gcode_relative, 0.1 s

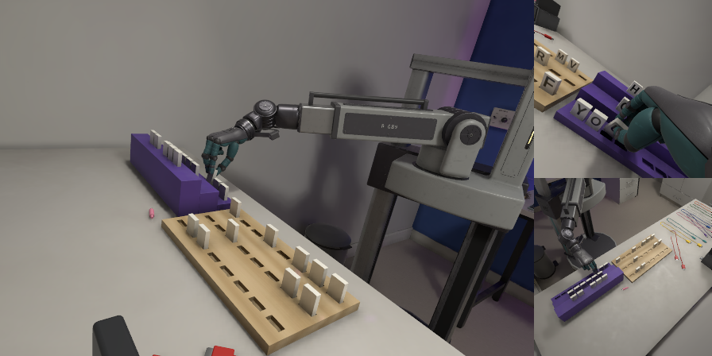R 516 -486 889, 35 -1 -94, 90 -28 34, 5, tips 15 38 121, 23 59 122, 6 57 123, -8 29 64, -17 31 56. Base. Camera 1192 92 1200, -81 -49 -33, -56 81 17

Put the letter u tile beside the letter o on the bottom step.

G91 G1 X-1.0 Y0.9 Z-1.2 A0.0 B0.0 C0.3 S0.0
